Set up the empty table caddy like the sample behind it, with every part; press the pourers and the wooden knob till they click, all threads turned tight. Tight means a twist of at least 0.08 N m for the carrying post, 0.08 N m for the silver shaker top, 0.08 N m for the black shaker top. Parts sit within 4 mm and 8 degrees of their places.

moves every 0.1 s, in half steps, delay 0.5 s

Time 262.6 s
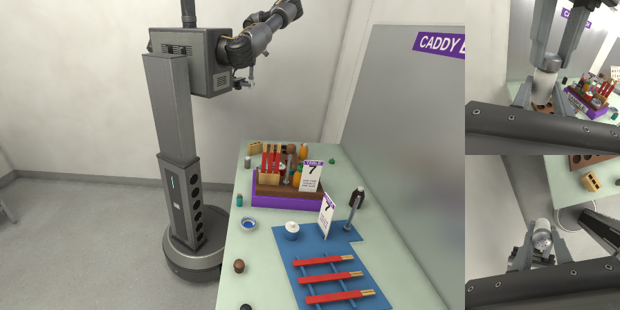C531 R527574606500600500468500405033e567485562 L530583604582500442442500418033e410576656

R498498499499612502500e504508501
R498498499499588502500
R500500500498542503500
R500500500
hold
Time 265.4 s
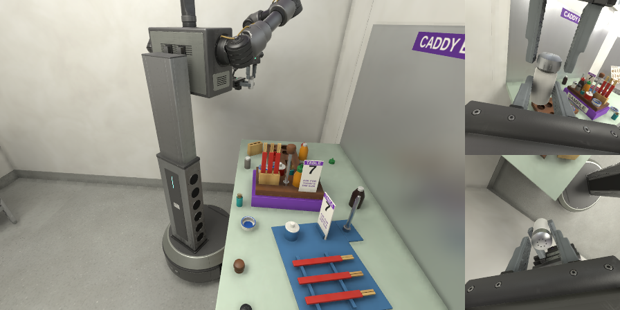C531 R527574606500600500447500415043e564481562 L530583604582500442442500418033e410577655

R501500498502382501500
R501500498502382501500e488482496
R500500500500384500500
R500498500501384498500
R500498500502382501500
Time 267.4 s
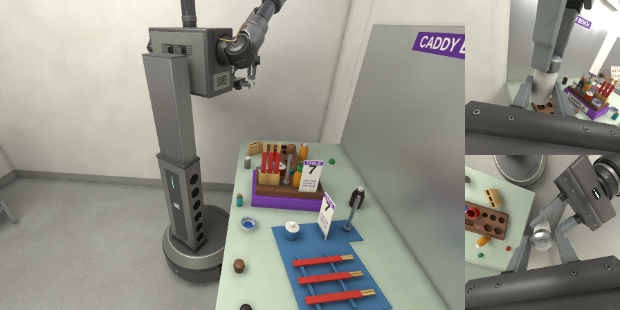C531 R527574606500600500437500578043e552467560 L530583604582500442442500418033e410576656

hold
R500498500500500500487
hold
hold
hold
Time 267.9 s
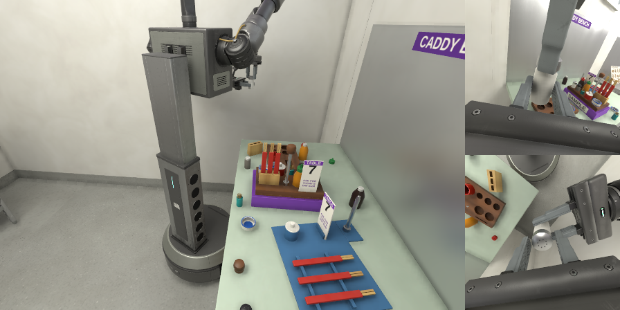C531 R527574606500600500429500571043e551466560 L530583604582500442442500418033e410576656

R500500500502526501500
R498500499500574500500
R500500500500606500500
R500500500500614500500
R501500498500616500500e516514502
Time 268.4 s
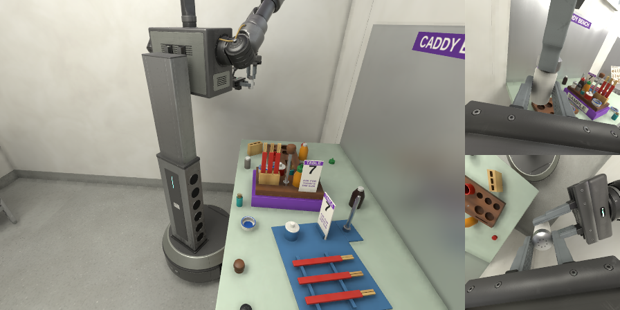C531 R527574606500600499429501571033e551466560 L530583604582500442442500418033e410576656

R500500497500618500500
R498500499499618502500
R498502499497618500500e513516502
R498500499497616500500
R498500499500618500500
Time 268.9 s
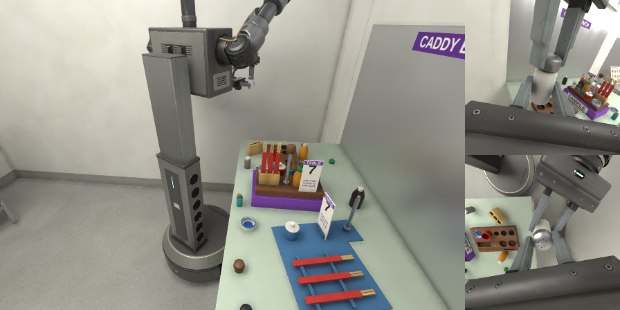C531 R527574606500600500501500600033e555470560 L530583604582500442442500418033e410577656

R498500499500618500500e512514501
R498500499499618502500
R498500499499618502500
R498500499499616502500e510514503
R498500499499616502500
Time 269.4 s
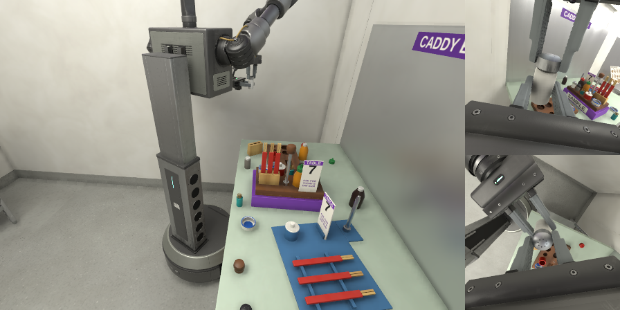C531 R527574606500600500589500545034e559474560 L529583604581500442442500419033e410577656

R497500500500618500500
R497502500500616500500
R497502500499616502500e508514503
R498500499499616502500
R498500499499616502500
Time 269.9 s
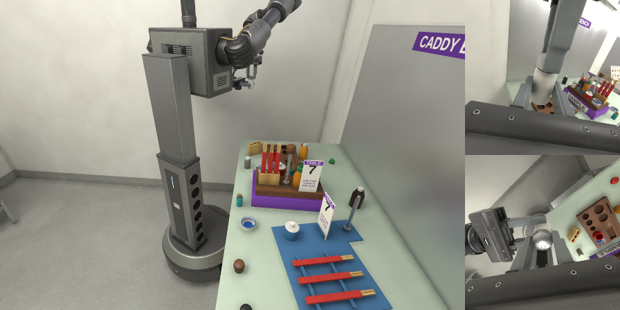C531 R527574606500600500573500432033e563478561 L529583604581500442442501419033e410576656

R498500499497618500500
R500500500497618500500e504512505
R500500500500616500500
R498500499500616500500e505512504
R498502499499618502500e497496500
